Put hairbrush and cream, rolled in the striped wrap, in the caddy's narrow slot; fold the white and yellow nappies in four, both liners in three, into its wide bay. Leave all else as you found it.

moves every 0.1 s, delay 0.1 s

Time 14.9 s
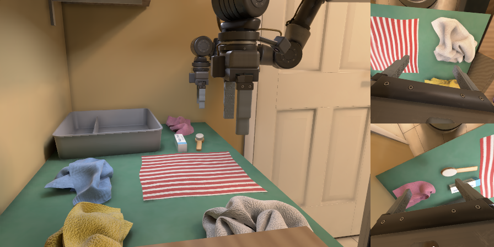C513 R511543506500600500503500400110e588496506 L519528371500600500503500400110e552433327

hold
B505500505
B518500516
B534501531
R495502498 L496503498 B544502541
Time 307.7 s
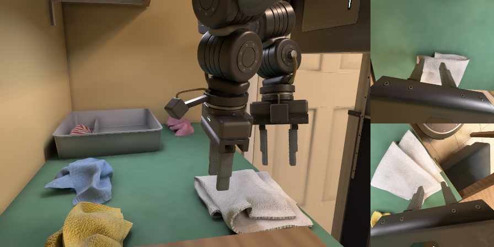C513 R545552382503597477598493480043e517468449 L511551359497599512481488597038e547457308

R489495514504480503500 L493490489496500499500
R489495514504480503505 L493490490496500499504
R489495515504480504500 L493489489496500499500
R489496515505480503504 L493489489496500499503
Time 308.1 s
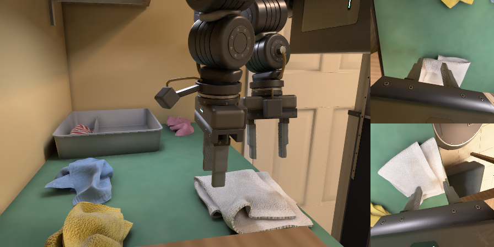C513 R540550388504599484599498511053e514461451 L507546355498600506481494598045e546453309

R489496514505480503500 L493490489497500499500
R488495513504481503503 L493490490497500500500
R491495511503484503500 L495492491497500500500
R493497509503488502500 L496493494
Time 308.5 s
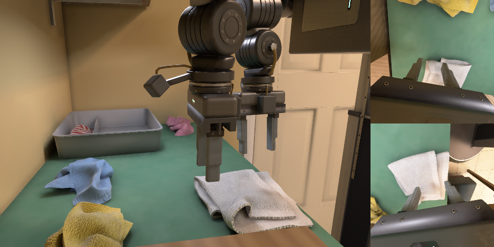C513 R535548393503600491593501536060e513456452 L505542350499600502481498598048e545450310

L498496497498500500500
R498499502 L499498499499500500503
R500499500500500500500
hold
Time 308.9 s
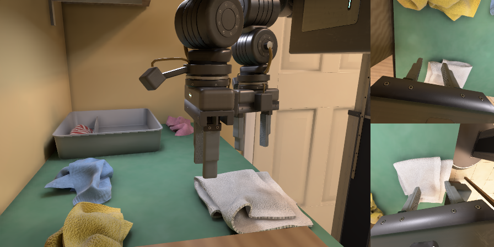C513 R534547395502600493590501543060e513455452 L504541349499600500481500598048e545449310

hold
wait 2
R499501501500496500500
R498502502500491501500
R496503503500486501500
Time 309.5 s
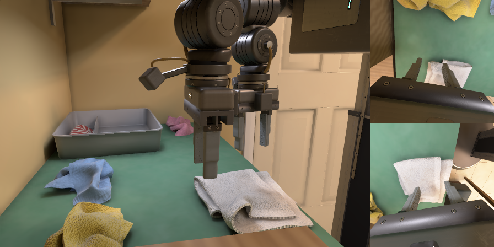C513 R534547395502600493589501545060e513455452 L504541349499600500481500598051e545449310

R495504503501482501500
R494505503501479501500e501494499
R494505503501478501500e501493497 Le498497501
R494505503500479501500e500495498
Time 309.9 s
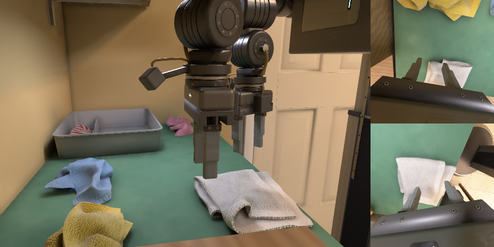C513 R532549396502600495577502564060e513453452 L504541349499600500481500598051e545449310

R493504503500479501500e500495498
R494505503500479501500
R494504503501479501503
R494505503501479501500
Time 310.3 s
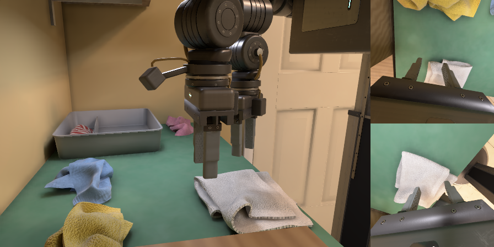C513 R530551397503600496556502583060e513451451 L504541349499600500481500598051e544448310

R493504503501478501500e499506500
R494504503501478501500
R494505503500479501500
R494505503500479501500e499506501
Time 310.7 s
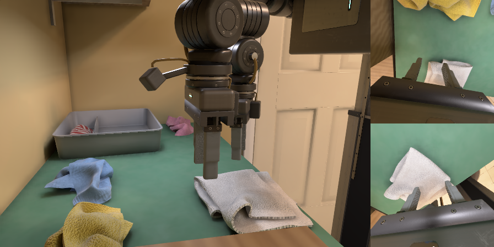C513 R527553398502600498526501597063e513452451 L504541349499600500481500598051e544448310

R494505504500479501500e498507503
R494504503501479501500e500504502
R493505504501479502500e500503501
R494505503501479502500e500506501
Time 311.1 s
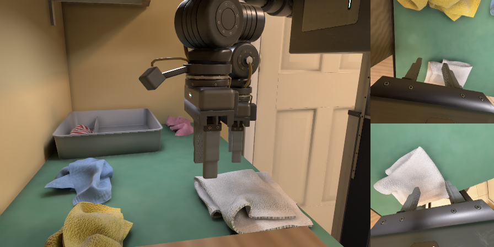C513 R524555399501600499498501600063e513454451 L504541349499600500481500598051e544448310

R495507503501480501500e500509502
R496509502500485501500e500510501
R497512501500492500500e501512500
R498515501500497500500e501516502
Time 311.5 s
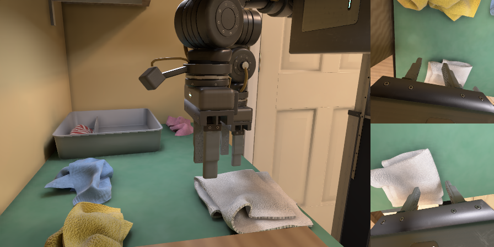C513 R523558400500600500474500597063e513458452 L504541349499600500481500598051e544448310

R499516501e501521504
R500517501e502521502
R500517501e503521501
R501514500e503518502
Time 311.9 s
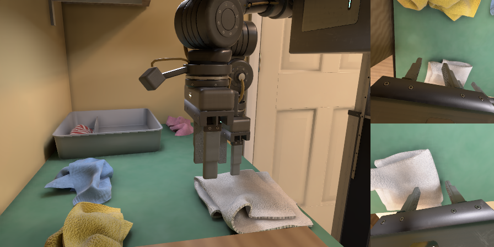C513 R522564401500600500473500596063e514466453 L504541349499600500481500598051e544448310

R501511500e502515502
hold
hold
hold
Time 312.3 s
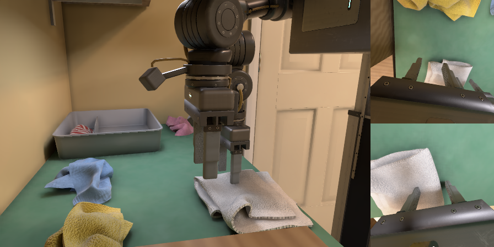C513 R522568401500600500473500596063e515470453 L504541349499600500481500598051e544448310

R500500500
hold
R500501500
R500503500
R500503500
hold
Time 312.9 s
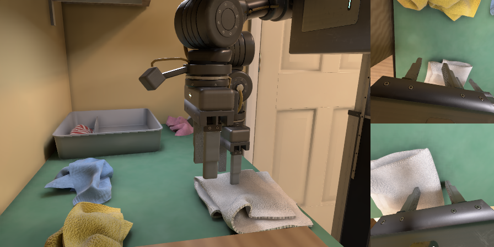C513 R522568400500600500473500596063e515470453 L504541349499600500481500598051e544448310

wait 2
R500501500
R500502500
R500503500
R500503500
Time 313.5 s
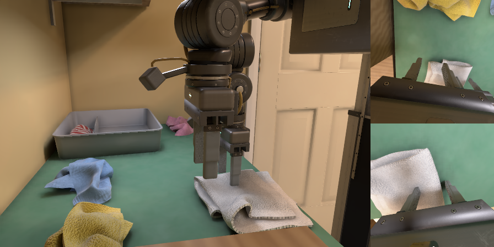C513 R522569400500600500473500596063e515470453 L504541349499600500481500598051e544448310

hold
R500502500500500500495
R500502501
R500502502500500500489
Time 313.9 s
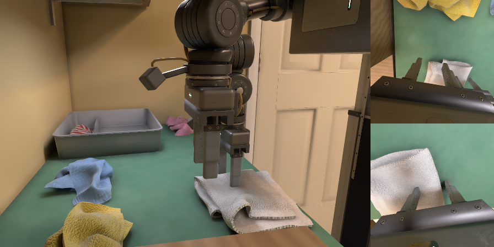C513 R522570400500600500473500596061e515471453 L504541349499600500481500598051e544448310

R499501503
R499501503500500500494
R499502504
R499502504501500500494
